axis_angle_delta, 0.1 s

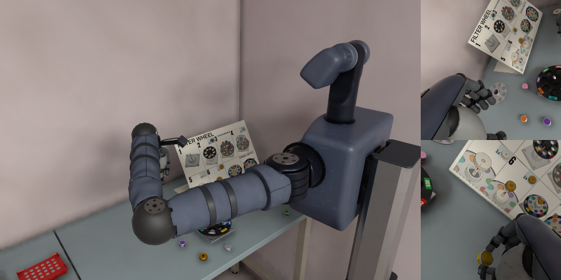R 403 -104 64, 0 -1 -100, 99 -13 0, 10, tips 15 29 124, 15 63 126, 7 44 63, -10 41 57, -22 41 52. L 489 280 322, 0 0 -100, -64 77 0, 42, tips 15 -18 125, 21 -75 125, 4 -75 125, -12 -76 122, -27 -78 109. Camera -285 844 891, 63 -65 -42, -72 -69 -3

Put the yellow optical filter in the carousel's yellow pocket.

right position: 0.1 4.9 0.5; rotation: 0.02 0.00 1.00 19.7; gripper: 0.0; thumb: 0.1 1.2 -0.3; index: 0.2 -1.1 -0.3; middle: 0.0 0.0 -0.1; ring: -0.1 0.1 0.0; little: 0.0 0.0 0.0
left position: 0.0 0.0 0.0; gripper: 4.2; thumb: 0.0 0.0 -0.1; index: 0.0 0.0 0.0; middle: 0.0 0.0 0.0; ring: 0.0 0.0 0.0; little: 0.0 0.0 0.0
